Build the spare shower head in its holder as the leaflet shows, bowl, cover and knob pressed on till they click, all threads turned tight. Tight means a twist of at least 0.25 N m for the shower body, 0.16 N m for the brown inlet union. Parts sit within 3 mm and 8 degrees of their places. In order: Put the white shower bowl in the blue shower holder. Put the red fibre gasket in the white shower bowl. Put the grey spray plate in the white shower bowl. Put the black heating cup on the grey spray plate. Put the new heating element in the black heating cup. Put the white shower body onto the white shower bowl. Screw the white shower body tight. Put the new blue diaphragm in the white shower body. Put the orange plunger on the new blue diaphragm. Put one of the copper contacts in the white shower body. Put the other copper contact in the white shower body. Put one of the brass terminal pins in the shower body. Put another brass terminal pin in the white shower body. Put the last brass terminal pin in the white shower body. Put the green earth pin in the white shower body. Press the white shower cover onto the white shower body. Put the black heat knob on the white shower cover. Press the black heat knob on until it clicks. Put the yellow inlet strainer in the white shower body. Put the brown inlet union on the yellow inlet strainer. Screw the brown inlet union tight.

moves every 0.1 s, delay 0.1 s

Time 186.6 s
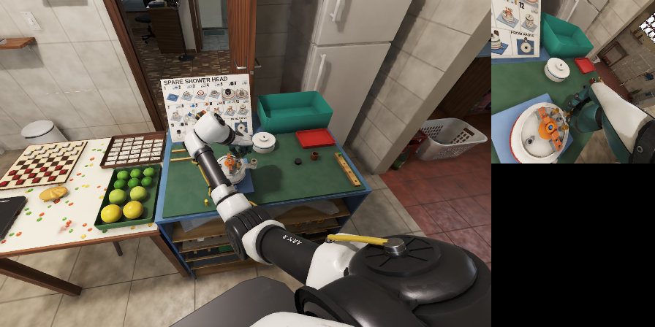C547 R496638389503600502577497564002t515538625i524555626m506554625r490542558l478541553e504613300

hold
Rt501507498m499497499
hold
R500499498500501500500
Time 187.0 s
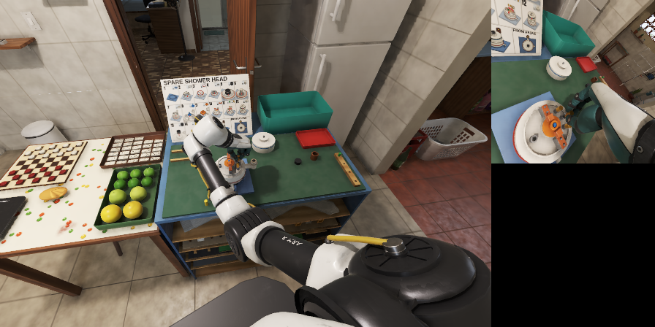C547 R494640388503600502577497564002t515538624i524555626m506554625r490542557l479542552e503613299

R501501499500501501500
R501501499
R501501498
hold
